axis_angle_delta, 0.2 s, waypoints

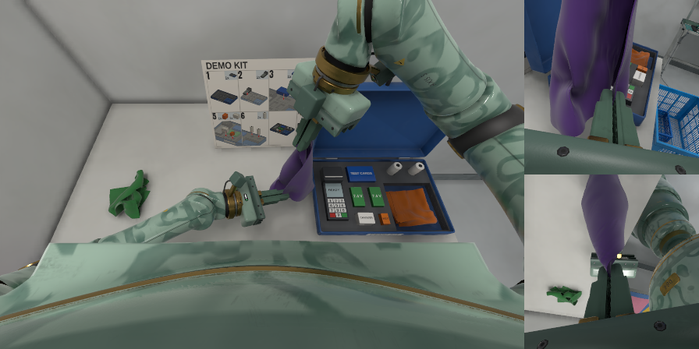R 319 -73 362, -14 21 -97, -83 -56 0, 2. L 289 -54 173, 26 -92 -29, -96 -28 0, 2. Base. Head 0 63. Camera 96 0 671, 45 0 -89, 0 -100 0

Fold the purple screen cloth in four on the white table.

right position: -0.1 -0.1 -0.2; rotation: 0.00 0.00 -1.00 4.4; gripper: 0.4
left position: 0.0 0.5 0.2; rotation: 0.80 0.25 -0.55 1.0; gripper: 0.0
base: 0.0 0.0 0.0
